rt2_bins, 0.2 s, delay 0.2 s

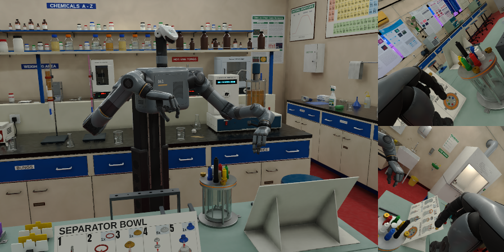R 506 -274 498, 23 22 -95, 67 67 32, 13, tips 17 26 123, 25 67 125, 6 44 75, -13 40 67. L 590 184 281, 17 -30 -94, -47 81 -35, 19, tips 16 -22 123, 26 -71 125, 6 -44 74, -13 -41 66. Base. Camera 1611 -1080 730, -76 62 -20, 63 77 -2

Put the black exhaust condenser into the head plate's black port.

0 128 127 127 128 128 128 222 128 128 128 128 128 128 128 128 128 128 128 128 128 128 128 128 128 128 205 128 128 128 128 128 128 128 128 128 128 128 128 128 128 128
